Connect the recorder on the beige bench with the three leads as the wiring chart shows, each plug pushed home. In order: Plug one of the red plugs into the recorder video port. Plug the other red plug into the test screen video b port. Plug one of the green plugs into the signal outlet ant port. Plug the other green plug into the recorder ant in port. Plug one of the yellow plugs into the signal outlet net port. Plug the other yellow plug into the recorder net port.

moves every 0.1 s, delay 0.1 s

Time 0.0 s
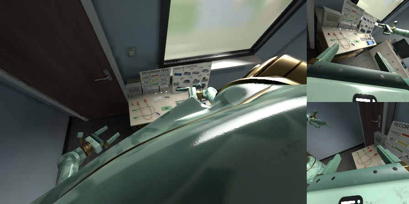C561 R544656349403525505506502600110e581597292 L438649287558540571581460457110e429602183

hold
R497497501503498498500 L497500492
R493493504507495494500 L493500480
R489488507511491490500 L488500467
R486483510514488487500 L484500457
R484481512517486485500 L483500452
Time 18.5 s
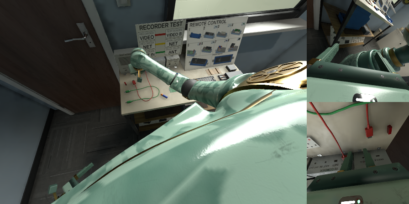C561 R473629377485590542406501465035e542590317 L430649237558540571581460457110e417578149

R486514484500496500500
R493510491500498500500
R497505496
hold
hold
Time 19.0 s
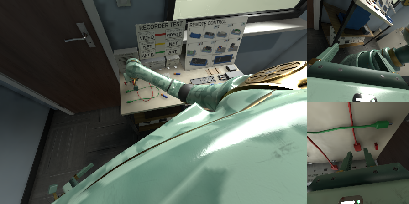C561 R466635370482590541409501459035e540592314 L430649237558540571581460457110e417577149

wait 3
R500502500
R500504500
R500504500500501500500
R499504500
R499504500500501500500
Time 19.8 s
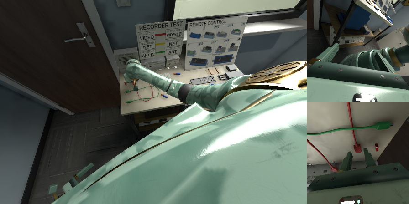C561 R466637370483590541409501460035e540592314 L430649237558540571581460457110e417578149

R500504501
R500504501
R500504500
R500504500
R501504500500501500500e502499502
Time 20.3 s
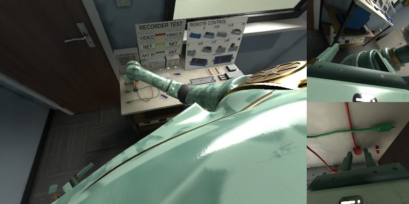C561 R466639370483590541408501460035e539592314 L430649237558540571581460457110e417577149

R501504500
R500503500
R500503499
R500500500
hold
hold
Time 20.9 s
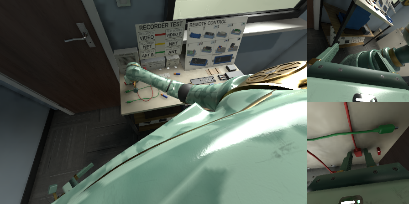C561 R466641370483590541408501461035e539592314 L430649237558540571581460457110e417577149

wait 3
R500500499500500500465
hold
hold
R500500500
hold
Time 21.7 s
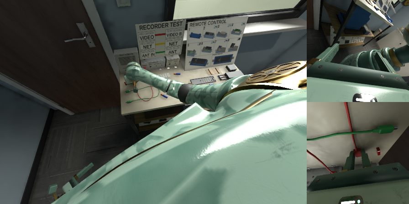C561 R466640370483590541408501461020e539592314 L430649237558540571581460457110e417577149

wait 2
R501488504
R502476510500502500500
R503474518500508500500
R503480524500513500500
R502491529500513500500
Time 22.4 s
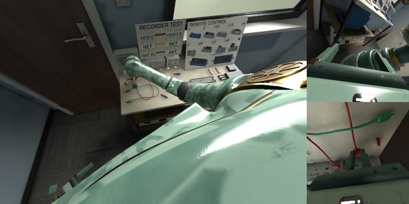C561 R466633374485590542406501466020e537590316 L430649237558540571581460457110e417577148

R500502529500511500500
R499506522501506500500
R499506514501502500500
R499504507
R500501502
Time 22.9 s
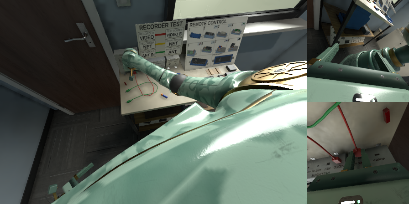C561 R467633387493590544402501482020e529584321 L430649237558540571581460457110e417577148

hold
hold
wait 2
R500500501
R500500502
R499499503
